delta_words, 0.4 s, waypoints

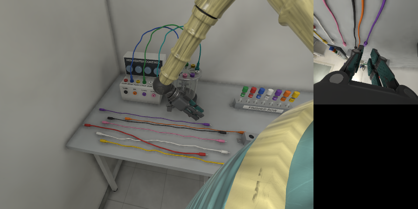R 197 532 541, 76 63 -16, 20 0 98, 22. Base. Camera 602, -1 66 75, 100 1 0

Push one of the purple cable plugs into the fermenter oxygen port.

R right 44 down 24 near 11 tipnear 3 cw 1 tipright 16 B500500500
